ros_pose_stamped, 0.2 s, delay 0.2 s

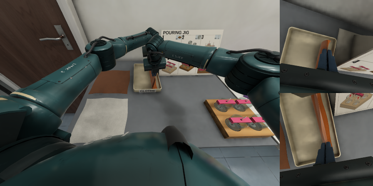R 575 77 101, 36 -1 -93, 31 -94 13, 2. L 737 131 102, 47 3 -88, 31 -94 13, 2. Base. Head 17 49. Camera 104 23 453, 63 19 -75, 29 -96 0
right_pose: {position: {x: 0.5748, y: 0.0772, z: 0.1006}, orientation: {x: 0.968, y: 0.169, z: 0.180, w: 0.038}}
right_gripper: {position: 0.0018}
left_pose: {position: {x: 0.7365, y: 0.1314, z: 0.1021}, orientation: {x: 0.955, y: 0.171, z: 0.242, w: 0.026}}
left_gripper: {position: 0.0020}
base: {forward: 0.0000, left: 0.0000, turn_left: 0.000}
head: {pan: 0.299, tilt: 0.849}

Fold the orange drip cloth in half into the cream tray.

right_pose: {position: {x: 0.5698, y: 0.0936, z: 0.0855}, orientation: {x: 0.967, y: 0.171, z: 0.185, w: 0.048}}
right_gripper: {position: 0.0008}
left_pose: {position: {x: 0.7313, y: 0.1486, z: 0.0864}, orientation: {x: 0.955, y: 0.171, z: 0.237, w: 0.040}}
left_gripper: {position: 0.0048}
base: {forward: -0.0001, left: 0.0000, turn_left: 0.000}
head: {pan: 0.296, tilt: 0.850}
